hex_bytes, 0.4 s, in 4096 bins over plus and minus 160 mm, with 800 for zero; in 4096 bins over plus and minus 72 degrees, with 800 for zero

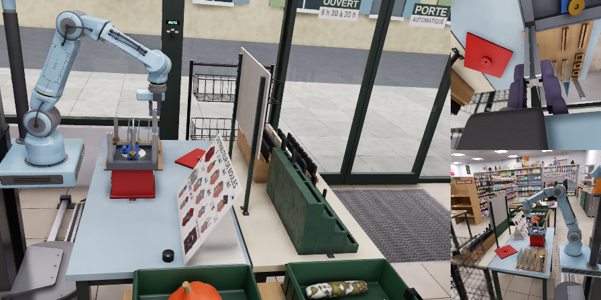R -219 533 1457, 1 100 0, -98 1 -18, 17. Base. Camera 1625, 4 42 91, 100 -9 0

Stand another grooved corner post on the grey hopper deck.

8117F5899800800800FFF800800800
